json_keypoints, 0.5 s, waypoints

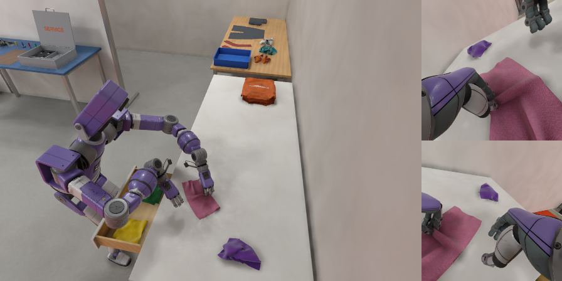R 513 -20 883, 19 17 -97, 76 -65 3, 40, tips 15 19 124, 21 75 125, 4 74 125, -13 75 122. L 626 103 815, 4 -4 -100, -66 75 -6, 0, tips 17 -43 122, 20 -57 126, 3 -55 124, -12 -50 121. Base. Camera 864 -721 1956, -19 73 -66, 96 27 2
{"right": {"points": [489.9, -41.1, 998.6, 489.9, -0.7, 881.7, 535.3, -39.9, 883.5], "thumb": [15.0, 19.4, 124.0], "index": [21.1, 74.6, 125.1], "middle": [4.2, 74.0, 125.0], "ring": [-12.6, 74.5, 121.9]}, "left": {"points": [620.8, 107.8, 935.3, 619.0, 110.3, 814.9, 632.2, 95.3, 816.1], "thumb": [16.5, -43.1, 122.3], "index": [19.9, -57.4, 126.0], "middle": [3.1, -54.8, 124.2], "ring": [-12.3, -50.3, 121.4]}, "base": [0.0, 0.0, 0.000]}

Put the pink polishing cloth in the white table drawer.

{"right": {"points": [495.6, -34.3, 996.4, 494.8, 5.5, 879.3, 539.8, -34.0, 880.9], "thumb": [15.1, 19.6, 124.0], "middle": [4.3, 73.6, 125.0], "ring": [-12.6, 74.1, 121.9]}, "left": {"points": [627.4, 113.2, 933.5, 617.9, 110.5, 813.5, 630.9, 95.3, 814.5], "thumb": [20.0, -71.8, 107.0], "index": [19.5, -34.2, 115.5], "middle": [4.6, -46.0, 119.9], "ring": [-12.3, -49.7, 121.3]}}
